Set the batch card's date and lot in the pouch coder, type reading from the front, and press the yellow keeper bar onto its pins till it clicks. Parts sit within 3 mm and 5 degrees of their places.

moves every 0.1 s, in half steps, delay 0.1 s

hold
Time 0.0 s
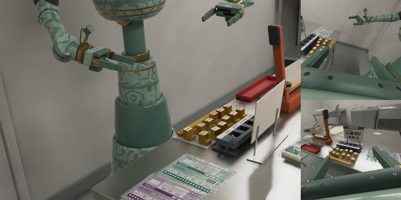C522 R472594552593526474477487404110e396547625 L554585645433524430427493568110e543552735

R500498500 L500498500
hold
Re494508502 Le502512506
Re490512503 Le503520510
Re486514503 Le503524512
R500496500e486514503 Le505524512
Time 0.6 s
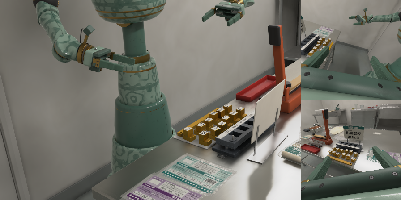C522 R472594552593526474477487404110e395548625 L554585645433525430427493568110e544555736

Re484518503 Le505528512
Re484520503 Le507532513
Re482522503 L500498500e507534513
Re482524501 Le509536513
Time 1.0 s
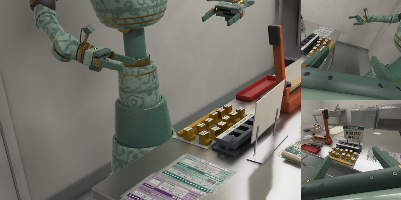C522 R472594551593526474477487404110e391552625 L554585645433525430427493568110e545560738

Re482524501 Le511536513
Re482524499 L500498500e511536511
Re484522499 Le511536509
Re486522499 Le511534509
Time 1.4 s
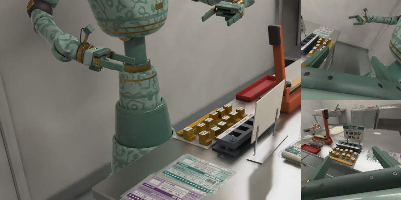C522 R472594552593526474477487404110e388557626 L554584645433525430427493568110e547568741

Re486522499 Le513534509
Re486522499 Le513534507
Re488520499 L500500500e513532507
Re490518499 Le512528505
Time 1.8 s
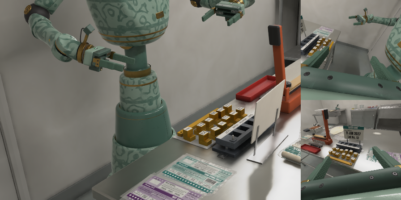C522 R472594551593526474477487404110e384562625 L554584645433525430427493568110e550576743

Re492516499 Le510524503
Re494514498 Le508520503
R500500500e496510498 L500500500e506516504
Re498508500 L500502500e504512502
